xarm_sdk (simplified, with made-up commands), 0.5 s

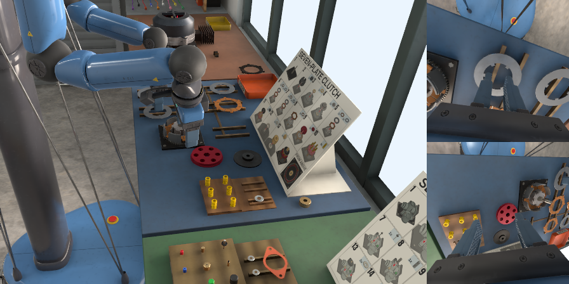R 359 -251 164, 3 35 -94, -22 92 34, 63. L 287 104 37, 0 0 -100, -22 98 0, 24. Base. Camera 295 -1065 697, 13 81 -57, 99 -13 4
right.set_servo_cartesian([358.7, -251.3, 163.8, 160.1, 5.8, -168.8])
right.set_gripper_position(572)
left.set_servo_cartesian([287.0, 104.3, 36.9, 179.8, 0.0, -167.6])
left.set_gripper_position(218)
base.move(0.0, 0.0, 0.0)

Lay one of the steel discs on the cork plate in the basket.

right.set_servo_cartesian([358.8, -251.3, 163.7, 160.1, 5.8, -168.8])
left.set_servo_cartesian([287.1, 104.3, 21.0, 179.9, 0.0, -167.6])
base.move(-0.2, 0.0, 0.0)
